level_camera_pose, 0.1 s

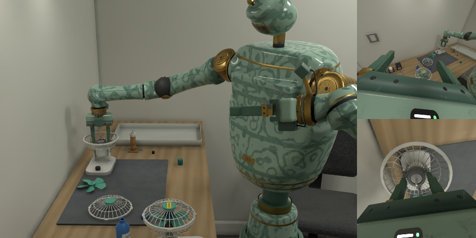R -343 652 1677, 1 100 0, 100 -1 8, 53. L 154 272 882, -86 17 49, 51 24 82, 110. Camera 1579, 0 31 95, 100 0 0
R414663669501600500600499508053 L539568470414517549551524582110

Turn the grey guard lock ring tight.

R414663669501600500582500557053 L539568470414517548551524582110
